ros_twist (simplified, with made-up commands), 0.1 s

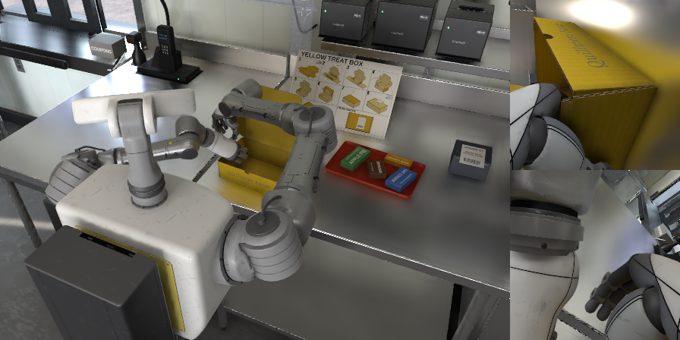R 709 202 115, 20 -3 -98, 15 99 0, 37, tips 14 24 134, 25 77 136, 6 78 135, -11 78 131. L 699 171 40, 75 5 -66, 6 99 14, 15, tips 16 -37 133, 26 -70 136, 7 -66 134, -11 -64 131. Base. Camera -410 -446 973, 70 34 -62, 43 -90 -1

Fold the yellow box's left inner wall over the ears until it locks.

right_twist: {linear: {x: 0.012, y: 0.005, z: -0.053}, angular: {x: 0.00, y: 0.00, z: 0.00}}
right_gripper: {position: 0.037}
right_thumb: {thumb_x: 0.000, thumb_y: 0.000, thumb_z: 0.000}
right_index: {index_x: 0.000, index_y: 0.000, index_z: 0.000}
right_middle: {middle_x: 0.000, middle_y: 0.000, middle_z: 0.000}
right_ring: {ring_x: 0.000, ring_y: 0.000, ring_z: 0.000}
left_twist: {linear: {x: 0.000, y: 0.000, z: 0.000}, angular: {x: 0.00, y: 0.00, z: 0.00}}
left_gripper: {position: 0.000}
left_thumb: {thumb_x: 0.000, thumb_y: 0.000, thumb_z: 0.000}
left_index: {index_x: 0.000, index_y: 0.000, index_z: 0.000}
left_middle: {middle_x: 0.000, middle_y: 0.000, middle_z: 0.000}
left_ring: {ring_x: 0.000, ring_y: 0.000, ring_z: 0.000}
cmd_vel: {linear: {x: 0.000, y: 0.000}, angular: {z: 0.00}}
